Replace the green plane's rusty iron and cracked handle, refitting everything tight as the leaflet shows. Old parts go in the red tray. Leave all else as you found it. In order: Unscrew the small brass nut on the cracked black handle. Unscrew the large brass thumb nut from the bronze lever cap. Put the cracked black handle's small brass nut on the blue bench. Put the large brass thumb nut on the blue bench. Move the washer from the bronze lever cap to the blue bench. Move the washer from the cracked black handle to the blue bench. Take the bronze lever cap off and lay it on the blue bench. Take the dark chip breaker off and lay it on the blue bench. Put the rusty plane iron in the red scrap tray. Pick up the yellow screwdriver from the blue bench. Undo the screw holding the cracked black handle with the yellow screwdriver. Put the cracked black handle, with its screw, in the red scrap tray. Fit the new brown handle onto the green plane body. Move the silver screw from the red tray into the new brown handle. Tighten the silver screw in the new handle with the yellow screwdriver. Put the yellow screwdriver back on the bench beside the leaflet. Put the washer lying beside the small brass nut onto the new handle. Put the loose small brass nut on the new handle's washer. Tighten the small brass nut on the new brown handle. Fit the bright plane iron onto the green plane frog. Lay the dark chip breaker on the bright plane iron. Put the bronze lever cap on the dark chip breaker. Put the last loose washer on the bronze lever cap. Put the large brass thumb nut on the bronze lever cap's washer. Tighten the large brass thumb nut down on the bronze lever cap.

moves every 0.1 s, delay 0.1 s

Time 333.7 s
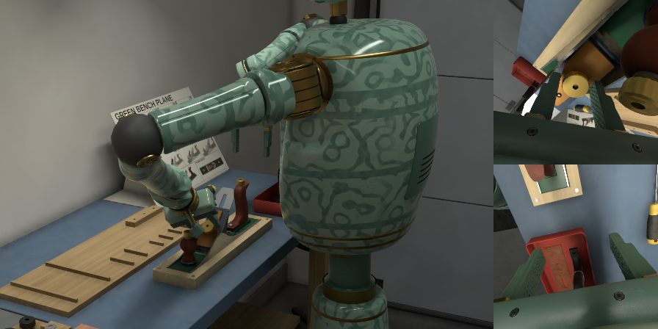C517 R504641718500600500411500545080e559564767 L478666651534570563409542502031e462585553

L502505498509525527500
L502505498516541542500
L502505498518543544500
L502505498517543543500
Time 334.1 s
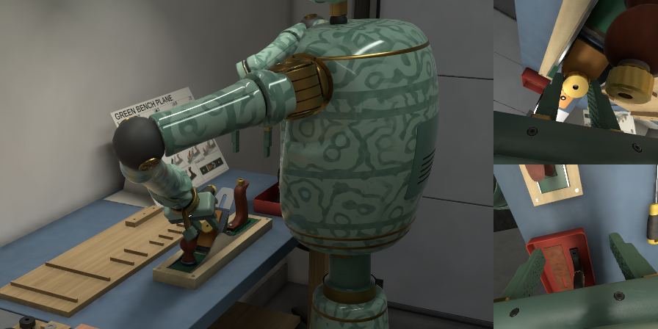C517 R504641718500600500411500545080e559564767 L478666651533571563407515533030e463586552

L502505498517542541500
L502504498517541540500
L502504498515536535510
L502504498503509512507
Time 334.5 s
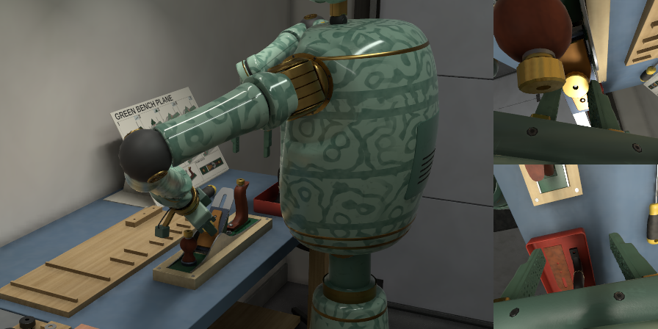C517 R504641719500600500411500545080e559564767 L478667651533571562448459575030e466591549

L502504498490479484500
L502504499483463470500
L502504499482460467500
L502504498482461468500e487496523
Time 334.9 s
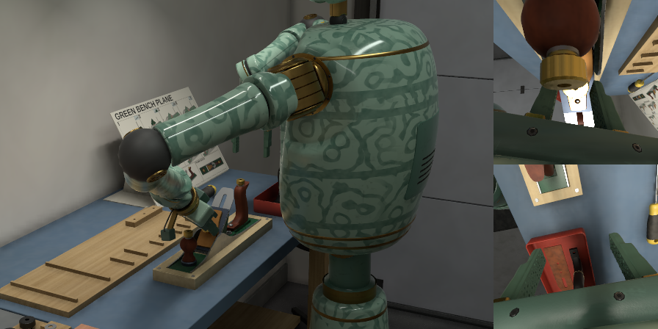C517 R504641718500600500411500545080e559564767 L478667651533570563420485559037e466591549

L503504498481462468500e486495524
L503504498481461468500e485493526
L504504499483466472462e485493528
L502504499495494499500e492504518
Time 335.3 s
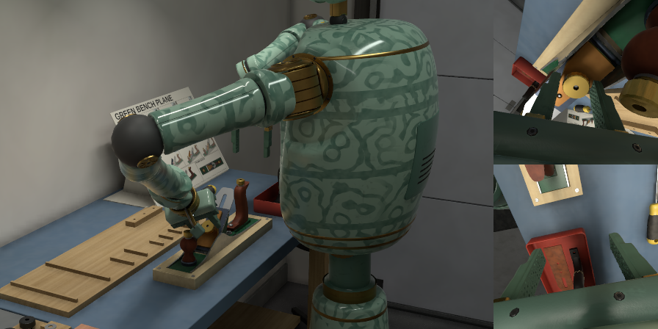C517 R504641718500600500411500545080e559564767 L478667651534570563409542501037e463585553

L502505499509525527500
L502505498516541541500
L502505498518544544500
L502505498518543543500
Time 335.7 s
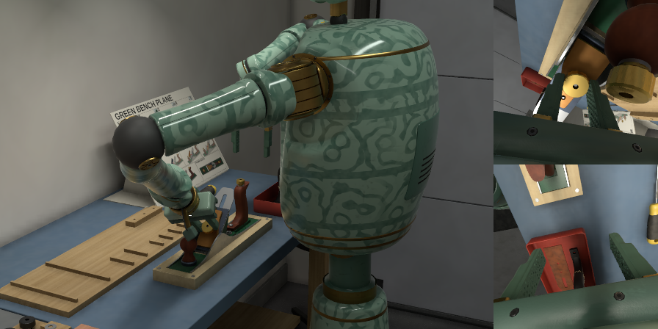C517 R504641718500600500411500545080e559564767 L478666651534570563407515533029e463586552

L502505498516539539500
L501505498510525527500
L501505498504510513500
hold
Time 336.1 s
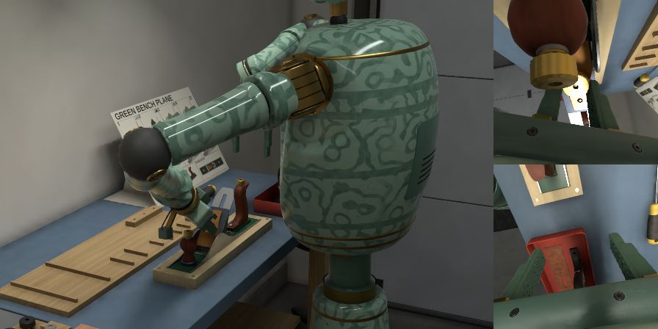C517 R504641718500600500411500545080e559564767 L478666651533571563433471569029e466590549

hold
L501505498506517518500
L501505498511528529510
L501505498503509512509
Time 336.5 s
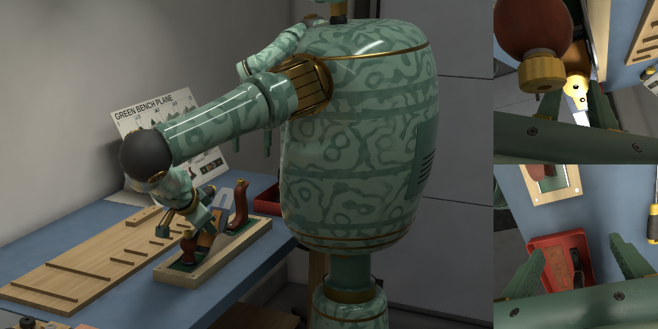C517 R504641718500600500411500545080e559564767 L478666651533570563446460574029e466591549

L502505498490480486500
L502504498483465471500
L503504498482462468500
L502504498482461468500e486496524
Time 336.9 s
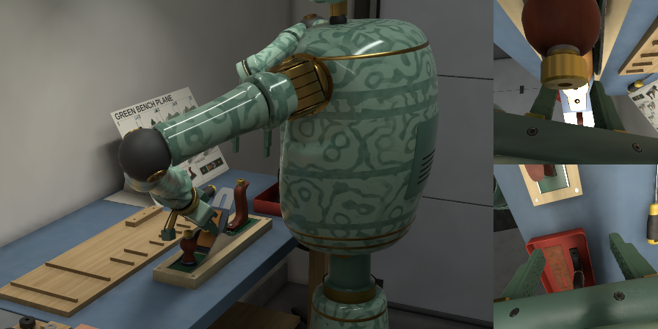C517 R504641718500600500411500545080e559564767 L478667651533570563420485559038e466591549

L502505498481461468500e485494526
L502504499481462468500e486495526
L504503499484467472462e486494527
L503504498496494499500e493506518
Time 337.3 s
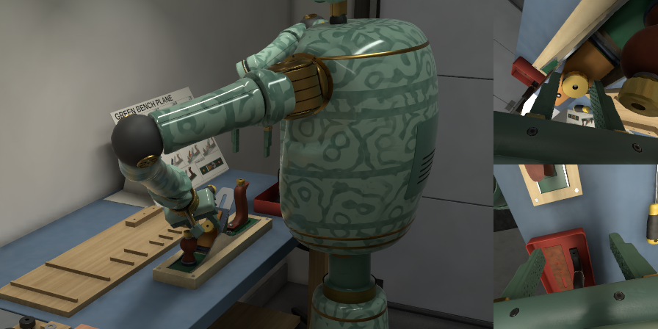C517 R504641718500600500411500545080e559564767 L478666651534570563409542502038e463585553

L502505498508524527500
L502505498515540541500
L502505498517543543500
L502505498518543543500
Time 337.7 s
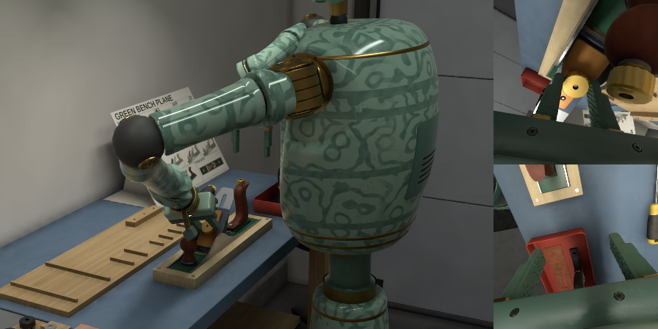C517 R504641718500600500411500545080e559564767 L478667651533571563407515533030e463586553

L501505498518543542500
L502504498518542542500
L502504498515536536510
L502504498503509512508
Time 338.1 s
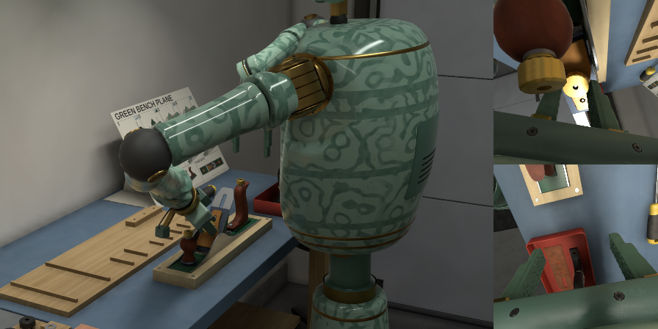C517 R504641718500600500411500545080e559564767 L478667651533571563447459574035e466591549

L502505498490480485500
L502504498483464471500
L502504498482461468500
L502504498482461468500e487497523
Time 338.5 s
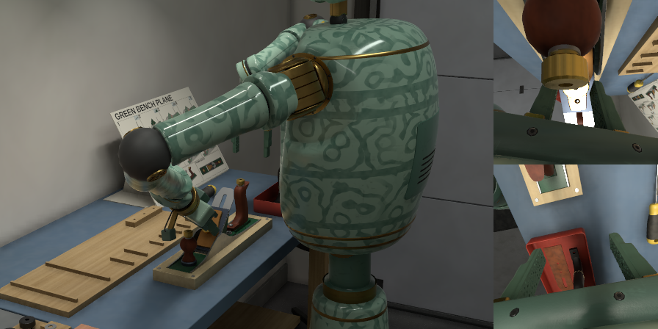C517 R504641718500600500411500545080e559564767 L478667651533570563420486558038e466590549

L502505498482462468500e486496525
L502504499481462469500e485494527
L504504499483467472462e485493528
L503504499496495499500e493506518
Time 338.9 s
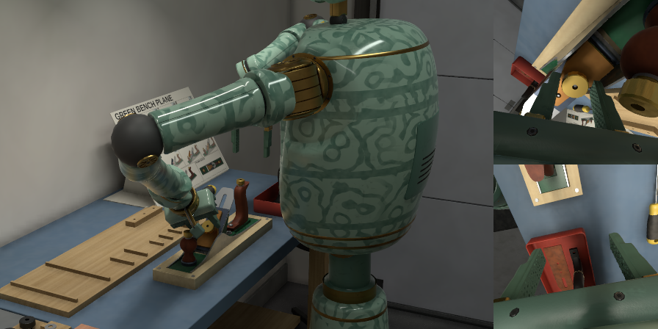C517 R504641718500600500411500545080e559564767 L478666651533570563409542501037e462585553

L502505498509525527500e501521507
L502505498516541541500e505528502
L502505498517543543500e503525505
L502505498517542543500
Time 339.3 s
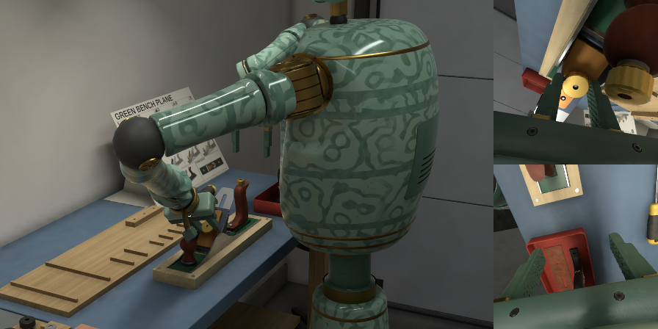C517 R504641718500600500411499545080e559564767 L478667651534570563407515534031e463586552

L502504498517541541500
L502504498517541540500
L502504498515536535510
L502504498504510512507
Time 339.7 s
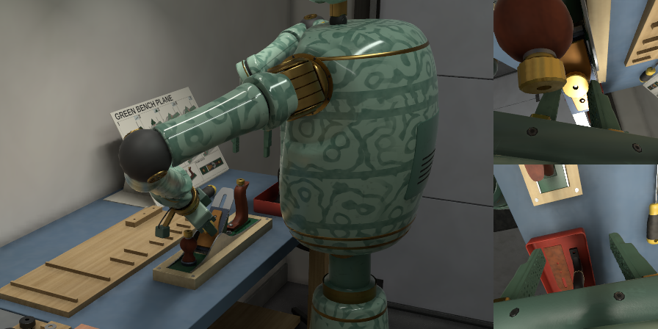C517 R504641719500600500411500545080e559564767 L478667651533571562447460574036e466591549

L502504498491480485500
L502504498483464471500
L502505498481461468500
L502505499481461468500e486496524
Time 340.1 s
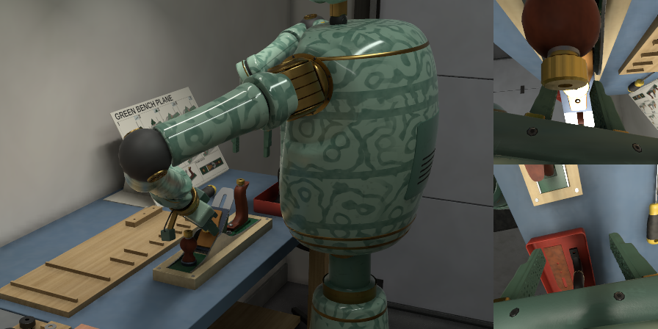C517 R504641718500600500411500545080e559564767 L478667651533570563420485559038e466591549

L502504498482461468500e485493526
L503504499482462468500
L504504499483467472462e486494527
L503504498495494498500e493506518
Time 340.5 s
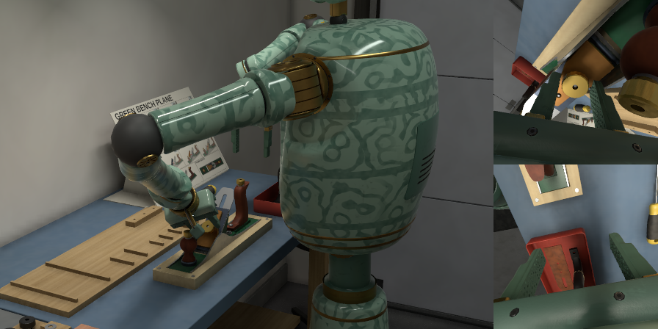C517 R504641718500600500411500545080e559564767 L478667651534570563409542502038e462585553

L502504498509524527500e501520507
L502504498516541541500e505528502
L501504498517543543500
L501504498517542542500
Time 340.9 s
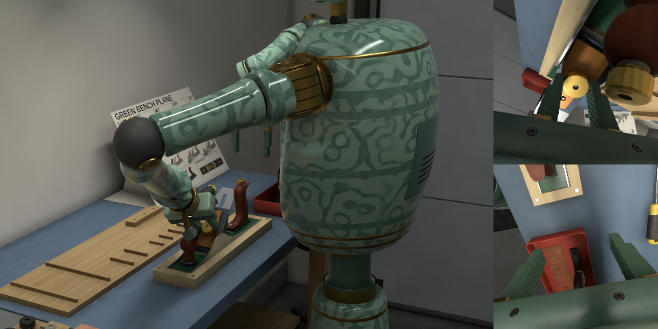C517 R504641718500600500411500545080e559564767 L478667651534570563407515533029e463586552

L501504498516540540500
L501504498510525526500
L502504498504509512500
hold
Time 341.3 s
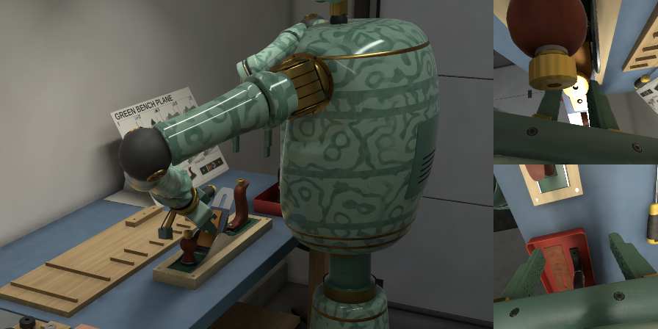C517 R504641718500600500411500545080e559564767 L478667651534571562433472568029e466590550

L502504498500501505500
hold
hold
L502504498506516517500
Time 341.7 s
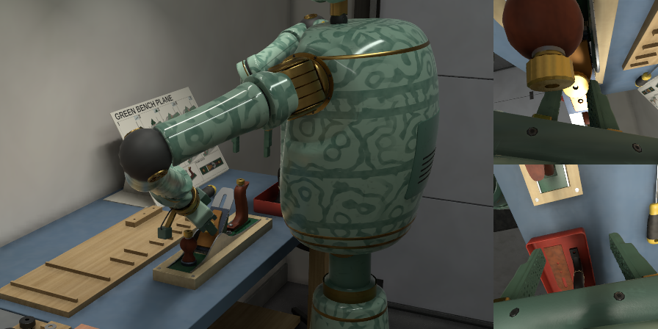C517 R504641719500600500411500545080e559564767 L478667651533571562434470569029e466591549

L502504498511527527510
L502504498503509511509
L502504498490480485500
L502504498483464471500
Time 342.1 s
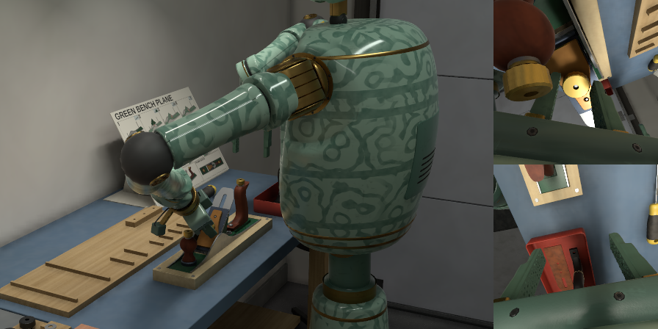C517 R504641718500600500411500545080e559564767 L478667651533570563447459574038e467592549

L501505498482461468500
L501504498482461468500e486496524
L502504498481461468500
L503504499481462469500
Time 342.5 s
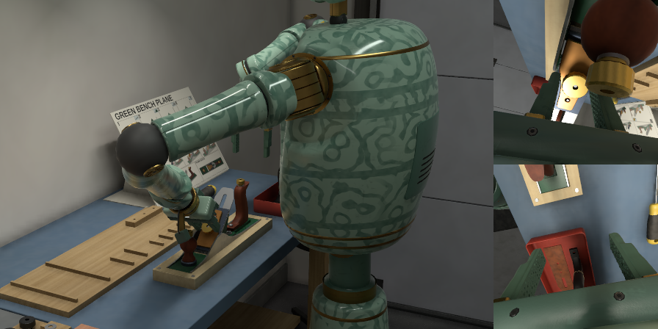C517 R504641718500600500411500545080e559564767 L478667651533570563407515533038e465588550

L504504500483467472462e485493528
L503504498496494498500e492505519
L502504498509525527500e500519508
L501504498516541542500e505528502
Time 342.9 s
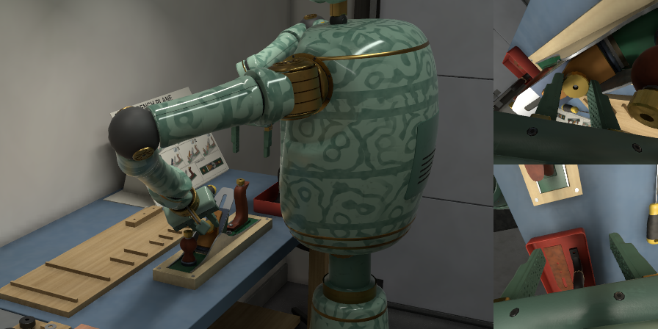C517 R504641719500600500411500545080e559564767 L478667651534570563409542501030e461582555

L501504498517543544500
L501504498518543543500
L502504498518541541500
L502504498518541540500
